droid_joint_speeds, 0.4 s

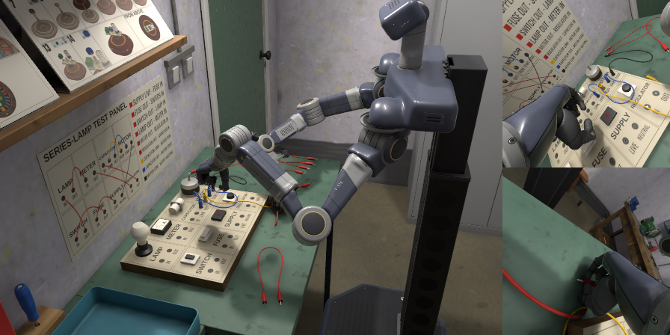R joints 1 67 -85 65 105 -76 -102, 383 117 -1, 9 19 -98, -90 43 0, 0, tips 13 37 105, 19 57 107, 6 45 62, -10 43 56, -22 42 51. L joints 52 63 -54 91 61 -85 -4, 554 263 159, 0 0 -100, -91 43 0, 9, tips 18 -30 107, 18 -65 108, 6 -44 74, -10 -40 66, -22 -39 60. Torso joints 575. Base. Camera 80 1294 874, 29 -82 -50, -95 -30 -5

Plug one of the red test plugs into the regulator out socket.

[0.00, 0.01, 0.01, 0.01, 0.00, -0.01, 0.01, 0.95, -0.004, -0.029, 0.013, -0.003, 0.031, 0.009, 0.000, 0.000, 0.000, 0.000, 0.000, 0.000, 0.000, 0.000, 0.000, 0.00, 0.00, 0.00, 0.00, 0.00, 0.00, 0.00, 0.90, 0.000, 0.000, 0.000, 0.000, 0.000, 0.000, 0.000, 0.000, 0.000, 0.000, 0.000, 0.000, 0.000, 0.000, 0.000, 0.000, 0.000, 0.000, 0.000]
